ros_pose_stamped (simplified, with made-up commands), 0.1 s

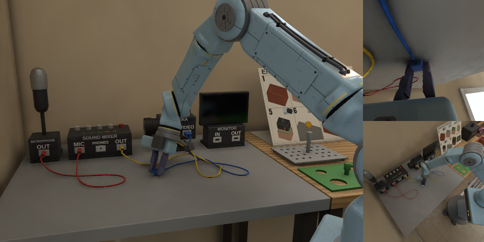R 614 -77 15, 2 39 -92, -100 4 0, 20. Camera 62 598 372, 56 -79 -24, -82 -58 0
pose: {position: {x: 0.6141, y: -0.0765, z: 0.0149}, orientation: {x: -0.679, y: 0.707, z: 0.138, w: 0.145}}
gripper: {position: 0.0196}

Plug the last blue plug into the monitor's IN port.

pose: {position: {x: 0.6141, y: -0.0765, z: 0.0269}, orientation: {x: -0.679, y: 0.707, z: 0.138, w: 0.144}}
gripper: {position: 0.0002}
